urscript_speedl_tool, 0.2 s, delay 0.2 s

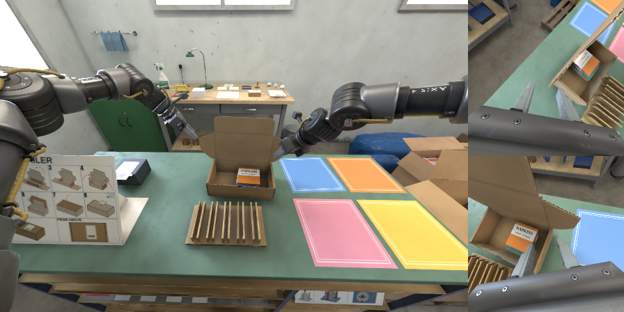R 189 369 490, -26 83 49, 89 1 45, 44. L -179 343 595, 52 83 22, 41 -2 -91, 44. Base. Head 6 38. Camera 560, 0 62 79, 100 0 0

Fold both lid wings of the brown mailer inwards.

speedl(in_tool([0.068, 0.187, 0.016, 0.49, 0.01, -0.69]), a=5) # right
rq_move(152) # right
speedl(in_tool([0.000, 0.000, 0.000, 0.00, 0.00, 0.00]), a=5) # left
rq_move(153) # left
set_base([0.000, 0.000, 0.00])
set_head([0.00, 0.00])
